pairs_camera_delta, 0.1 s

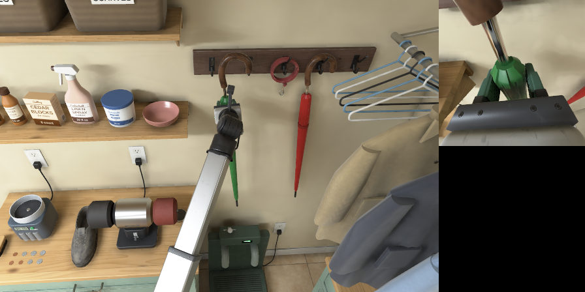R 27 -156 1163, -4 -51 86, 99 -11 -2, 46. Camera 1303, 2 -73 -69

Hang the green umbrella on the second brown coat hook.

position x=+43 y=-2 z=+2 rotation rx=+0.0 ry=+0.3 rz=+0.0 grip=-10
